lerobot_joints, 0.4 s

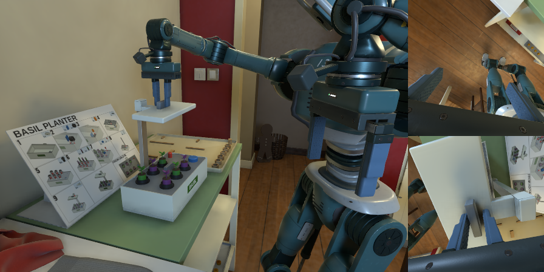R joints 106 28 -91 78 102 -99 -13, 525 -142 314, 1 0 -100, 89 -45 1, 24. L joints 98 91 -69 138 113 -108 51, 253 329 293, 0 -1 -100, 0 -100 1, 110. Torso joints 473. Base. Camera 490 643 447, -12 -95 -30, -99 12 0
{"right_j1.pos": 106.4, "right_j2.pos": 28.1, "right_j3.pos": -90.8, "right_j4.pos": 77.9, "right_j5.pos": 102.3, "right_j6.pos": -99.5, "right_j7.pos": -12.6, "right_grip.pos": 22, "left_j1.pos": 98.2, "left_j2.pos": 91.0, "left_j3.pos": -69.3, "left_j4.pos": 138.4, "left_j5.pos": 112.8, "left_j6.pos": -108.5, "left_j7.pos": 51.3, "left_grip.pos": 100, "t1.pos": 473.0, "forward.pos": 0.0, "left.pos": 0.0, "turn_left.pos": 0.0}

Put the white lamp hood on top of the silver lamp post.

{"right_j1.pos": 109.0, "right_j2.pos": 27.4, "right_j3.pos": -90.8, "right_j4.pos": 76.4, "right_j5.pos": 104.2, "right_j6.pos": -101.5, "right_j7.pos": -13.0, "right_grip.pos": 22, "left_j1.pos": 98.2, "left_j2.pos": 91.1, "left_j3.pos": -69.3, "left_j4.pos": 138.5, "left_j5.pos": 112.8, "left_j6.pos": -108.4, "left_j7.pos": 51.3, "left_grip.pos": 100, "t1.pos": 473.5, "forward.pos": 0.0, "left.pos": 0.0, "turn_left.pos": 0.0}
